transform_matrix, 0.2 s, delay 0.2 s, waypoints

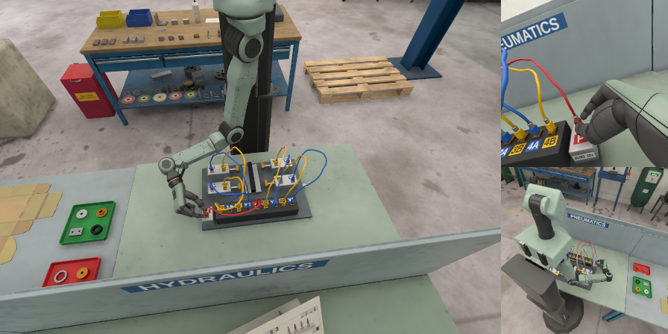R 495 -174 89, 18 79 -58, 98 -17 8, 1, tips 23 44 148, 22 74 150, 9 54 76, -13 52 67. Base. Camera 973 75 1033, -62 -4 -79, -5 100 -1
matrix: 0.036 0.982 0.184 0.495 0.585 -0.170 0.793 -0.174 0.810 0.079 -0.581 0.089; gripper: 0.001; thumb: 0.023 0.044 0.148; index: 0.022 0.074 0.150; middle: 0.009 0.054 0.076; ring: -0.013 0.052 0.067
base: 0.000 0.000 0.000

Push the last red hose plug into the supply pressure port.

matrix: 0.039 0.983 0.177 0.491 0.588 -0.166 0.792 -0.207 0.808 0.073 -0.584 0.119; gripper: 0.023; thumb: 0.020 0.026 0.148; index: 0.020 0.088 0.149; middle: 0.009 0.053 0.085; ring: -0.013 0.051 0.073
